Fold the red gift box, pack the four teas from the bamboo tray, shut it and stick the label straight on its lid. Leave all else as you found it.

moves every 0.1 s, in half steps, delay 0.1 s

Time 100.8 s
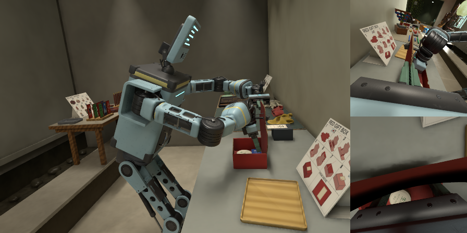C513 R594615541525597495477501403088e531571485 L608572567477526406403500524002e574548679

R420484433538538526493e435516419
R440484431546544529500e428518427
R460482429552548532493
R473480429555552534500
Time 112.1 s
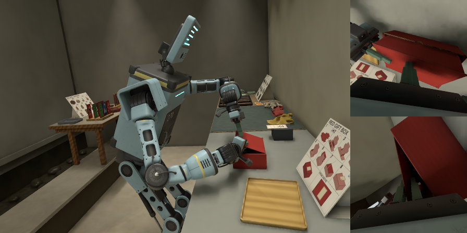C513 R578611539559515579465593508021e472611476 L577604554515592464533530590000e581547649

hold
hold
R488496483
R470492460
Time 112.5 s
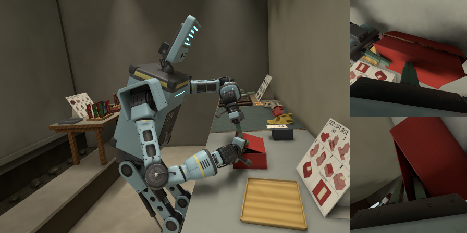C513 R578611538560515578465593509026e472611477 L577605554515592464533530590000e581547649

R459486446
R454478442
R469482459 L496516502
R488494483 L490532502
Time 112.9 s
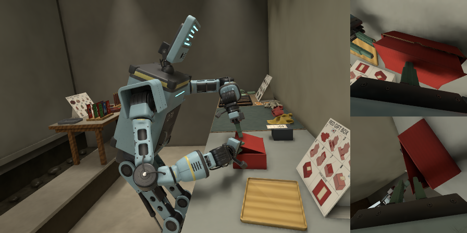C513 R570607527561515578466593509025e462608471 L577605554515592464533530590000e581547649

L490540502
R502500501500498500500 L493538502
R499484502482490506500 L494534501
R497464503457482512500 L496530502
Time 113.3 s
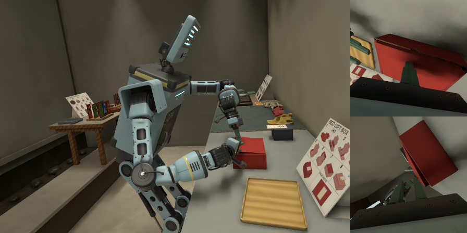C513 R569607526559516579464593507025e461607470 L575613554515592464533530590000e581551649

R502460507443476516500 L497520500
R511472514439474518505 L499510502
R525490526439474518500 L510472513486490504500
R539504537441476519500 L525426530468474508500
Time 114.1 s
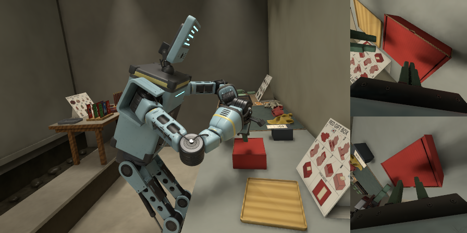C513 R581602538519587546459550423030e509583467 L587603570522579443507557582010e575553674

R548504539439474518500 L580484614461468507529e413500623
R547504541441474516500 L582492615461466507500e415496601
R536500529457482512500 L580500614461468507500
R517500514478492505500e529466544 L574512609464470507500
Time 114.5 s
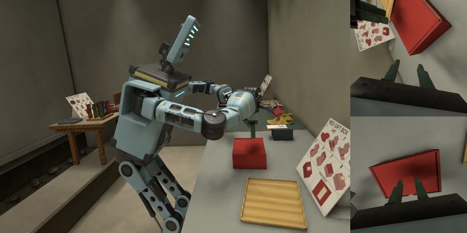C513 R591603547502600506473506404030e534567489 L605600595534561429486578560047e557553702

R506500502e510478510 L565514591471474505500
L550512569478480505500
R500502500500500500500 L542512557482484503500e476514514
L538514554483484502500e474526513
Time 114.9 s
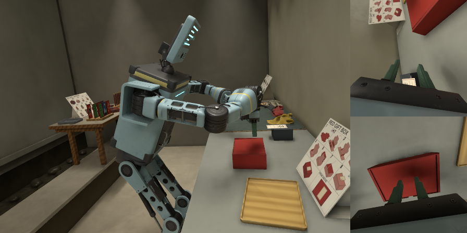C513 R593603547500600500474500403030e538562495 L618602613545547424473588539047e546552711

L537514556483484502500
L538512554483484505500
L540512555483484505500
L540514555482484503500
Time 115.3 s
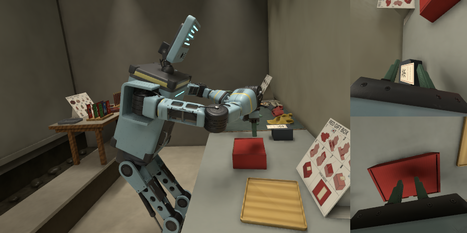C513 R593603548500600500474500403030e538562495 L626605626553539424467591524047e541558713

L536512555482486503500
L524508537486490501500
L513504518493494499500
L505502507
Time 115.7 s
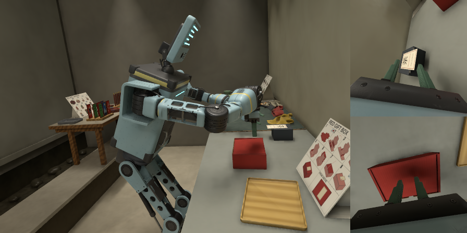C513 R593603548500600500474500403030e538562495 L633607636559531425463593510047e537566713

hold
hold
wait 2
L512514479
L523528459500502500500e528540469
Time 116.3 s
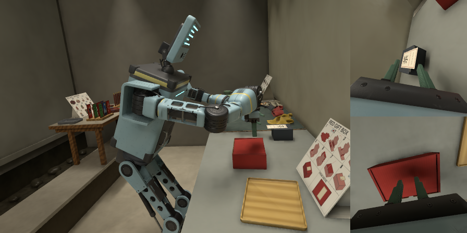C513 R593603548500600500474500403030e538562495 L633607636559531425464593509047e537567713

L532528451
L532522457
L520510472
L505504491500500500494
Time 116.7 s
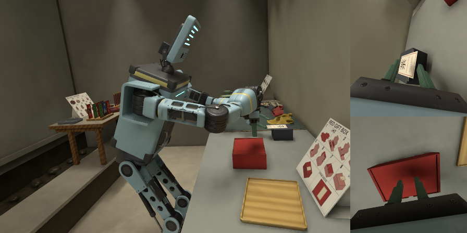C513 R593603547500600500474500403030e538562495 L640613627558531425464593510047e543575706

hold
L500500500500500500494
L500500500
L500500500500500500494
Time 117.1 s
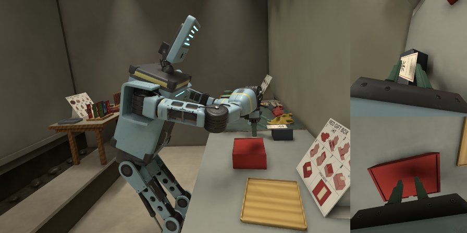C513 R593603548500600500474500403030e538562495 L640613626558531425464593510037e544575705

hold
L500500500500500500494
hold
L500500500500500500494
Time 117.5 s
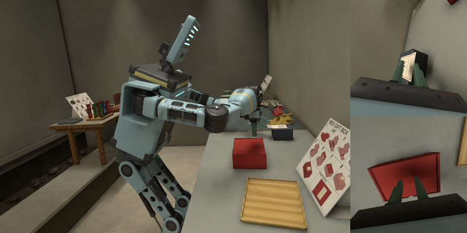C513 R593603548500600500474500403030e538562495 L640613626558531425464593510025e544575705

hold
L500498500500500500494
hold
L500500500500500500496
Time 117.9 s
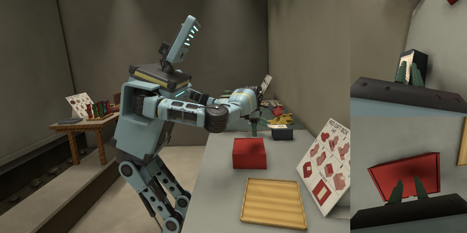C513 R593603548500600500474500403030e538562495 L640613626558531425464593510013e544575705

hold
L500500500500500500497
hold
L502494501
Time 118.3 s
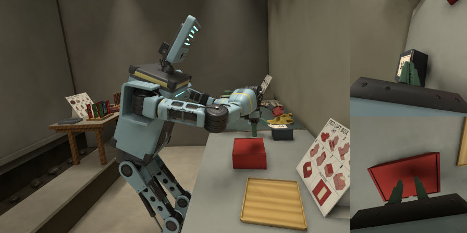C513 R593603548500600500474500403030e538562495 L640613626558531425463593510000e544575705

L502480501
L500458500500500497500
L493436497495500481500
L480424489492502465500
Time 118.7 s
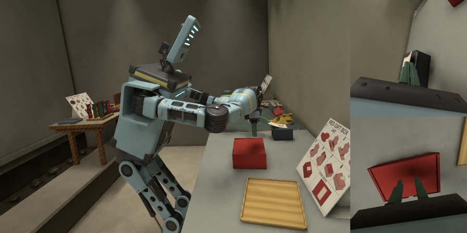C513 R593603547500600500474500403030e538562495 L640608626558530425464593510000e544572706

L455446466491502470500
L433470443494500479500e465532505
L420492427497500487500e478518505
L416500422496500492500
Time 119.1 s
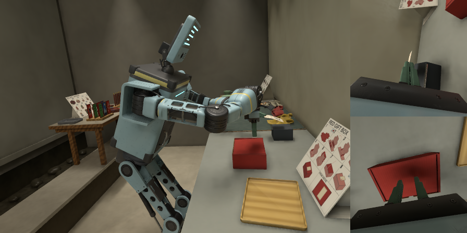C513 R593603548500600500474500403030e538562495 L631597619563514423484599505000e537578709

L415502421496500492500
L415504421498502493500
L413506420498502493500e521506484
L414506422498502493500e523518475
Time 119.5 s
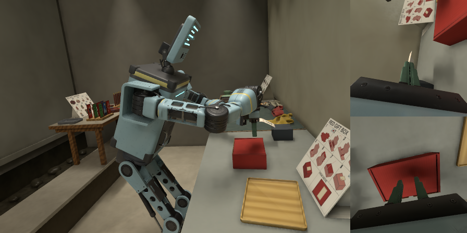C513 R593603548500600500474500403030e538562495 L612597602563508423490599503000e539576709

L414506422498502493500e526526467
L415508421498500493500e531532458
L416506419498500493500e540534445
L420506415498502493500e545534431
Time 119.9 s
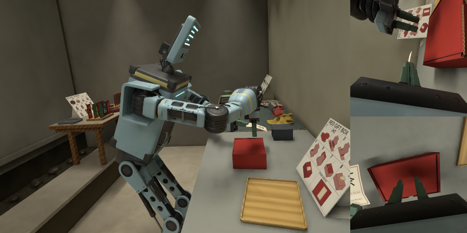C513 R593603548500600500474500403030e538562495 L593598584563503423496600501000e545581701

L433510408499502494500e563526409
L447512400e578514388
L459518395e573510371
L468518397e553508373
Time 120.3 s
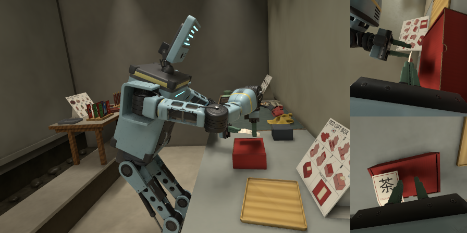C513 R593603548500600500474500403030e538562495 L578600564563500422500600500000e558587682

L480510432e528506417
L491504472e510502465
L497504495
hold
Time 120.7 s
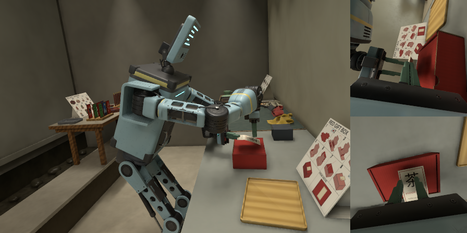C513 R593603547500600500474500403030e538562495 L573603549563500422499600500000e565588663

L500500500
hold
hold
hold
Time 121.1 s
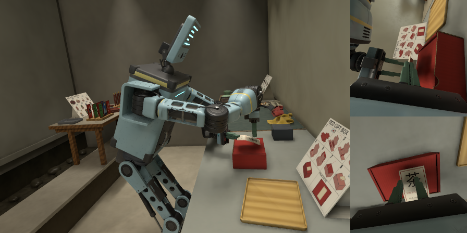C513 R593603547500600500474500403030e538562495 L573603549563501422499600500000e565588663

hold
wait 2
R501496496 L498512509500498503500e506492499
R502494491500502500500 L497524513502498507500e510484498
R506508492 L498528509504498511500e513482493
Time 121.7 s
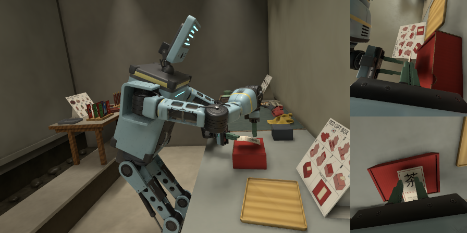C513 R593603547500600500474500403030e538562495 L573605550563502423497600500000e566588663

R507528495 L500532503504500511500e514484489
R506546499 L500526500504500511500e510490490
R507550498 L500518500502500510500
R503548500 L500508500501500506500
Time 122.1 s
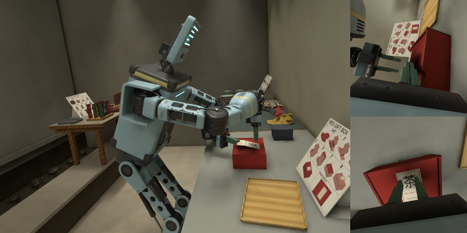C513 R594610546500600500474500404030e537564495 L573610551563509423489599503000e568585661

R500542500 L500504500
R500538500
R501534498
R502522501
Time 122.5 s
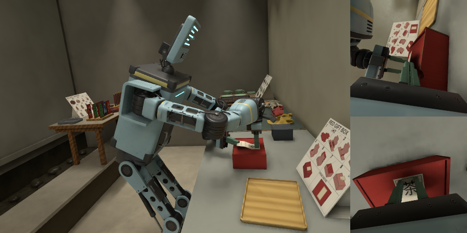C513 R594618546500600500474500404030e536569496 L573611551563510423488599503000e568585661

L499500502500500500510
R500520500 L499494502e505492497
L497490507e513480497
L479486539e507476523
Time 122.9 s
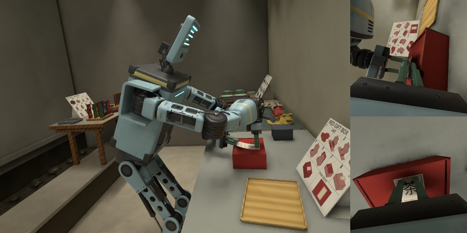C513 R594618546501600499474500404030e536569496 L572610551563510423488599503011e569584661

R500520500 L464484576500500497540e492482561
L482474599498500493540e481472593
R499516502 L509464603498500490540e475456611
R496496502 L528454602498500490531e467438617
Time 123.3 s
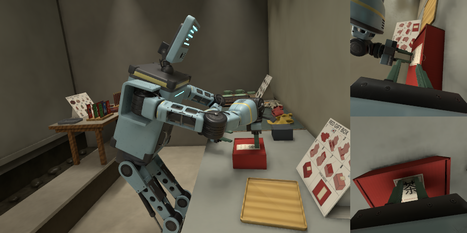C513 R594618546502600499474500404030e536569496 L568606568563508423491600503046e568579673

R486476504 L534450597496500492500e455430616
R464470509 L537444594496500492500e441426612
R445484514 L533448586498500490500e432432600
R457510512 L521468553
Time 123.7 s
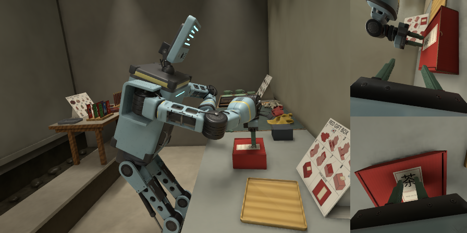C513 R589614547501600500474500404030e536568494 L575595590564502423498600501070e558564698

R483526505
R497532500
R501528498
R500518500
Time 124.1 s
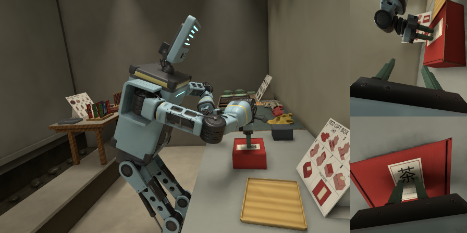C513 R585618549501600500474500404030e534572492 L577592594563501423500600501070e552559706

R498514499
R494494501
R487474503
R466470511
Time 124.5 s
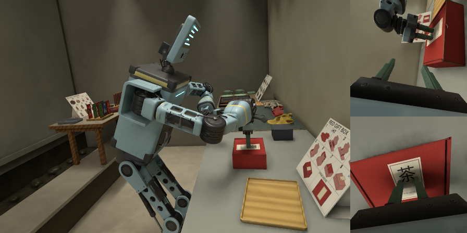C513 R584617549500600500474500404030e533572492 L577592594564501423499600501070e552559705

R446486516e494490479
R458510510e496486479
R485524503e498496490
R497532500e496508499
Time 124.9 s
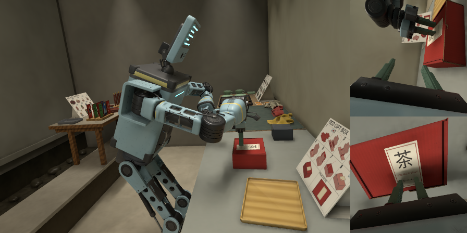C513 R576616551501600500474500404030e533570488 L577592594564501423500600501070e552559705

R500528500
R500516500
R500512500
R500484500
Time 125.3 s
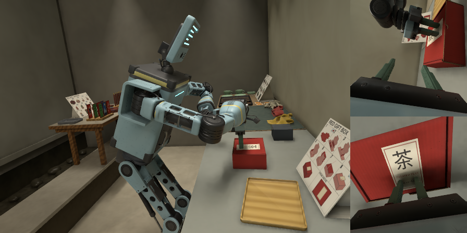C513 R576618551501600500474500404030e532570488 L577592594564501423500600500070e552559705

R498452496502500501540
R500428477506500499500
R504426457513500497500
R506426445515500497500
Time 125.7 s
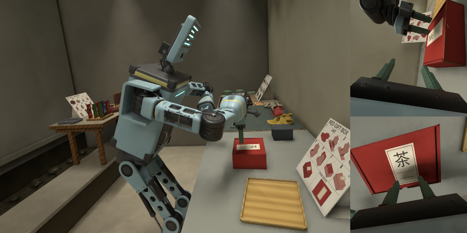C513 R576608548501600503474503404056e532567486 L577592594564501423500600500070e552559705

R507426444514500496500
R506428445514500496500
R505432450513500497500e477468456
R504456467508500499500e486476473
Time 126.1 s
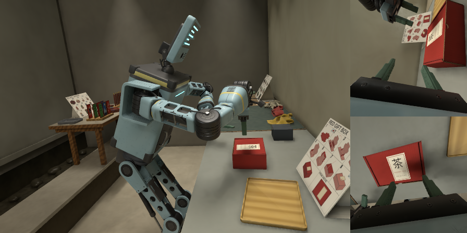C513 R577591536504599514474515405070e527562474 L577592594564501423500600500070e552559705

R504480485
hold
R500500500
hold
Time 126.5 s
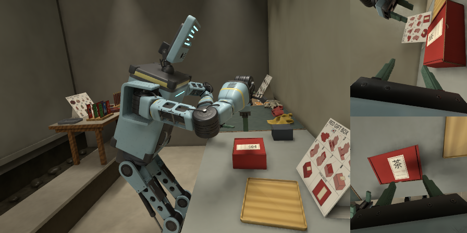C513 R578587532505599516474517405070e525558471 L577592594564501423500600500070e552559705

hold
hold
hold
hold
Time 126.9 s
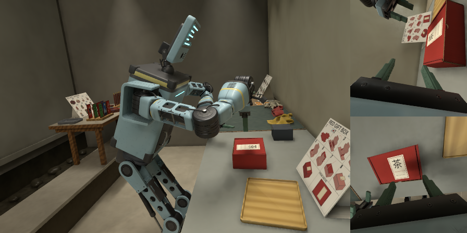C513 R578587532505599516474517405070e525558471 L577592594564501423500600501070e552559705

hold
hold
hold
hold
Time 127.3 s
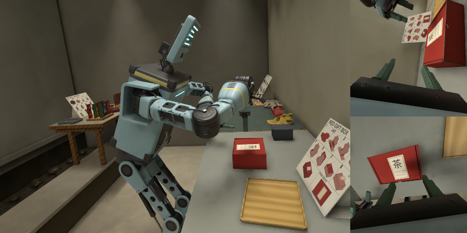C513 R578587532505599516474517405070e525558471 L577592594564501423500600501070e552559705

done
